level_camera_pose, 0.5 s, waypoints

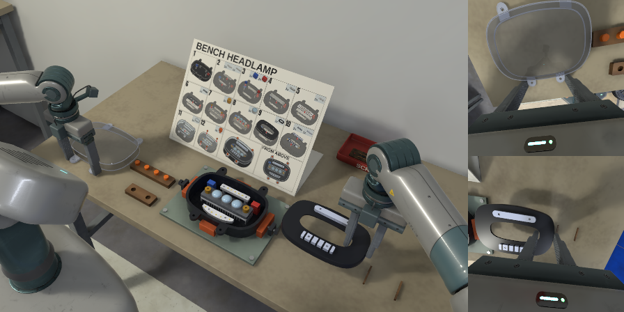R 285 759 506, 0 100 0, 84 0 -54, 40. L -407 825 813, 1 100 0, 84 -1 -54, 98. Camera 840, 1 70 72, 100 -2 0
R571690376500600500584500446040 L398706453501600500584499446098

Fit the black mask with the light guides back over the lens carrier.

R529681397500600500585500447000 L398706453501600500584499446087
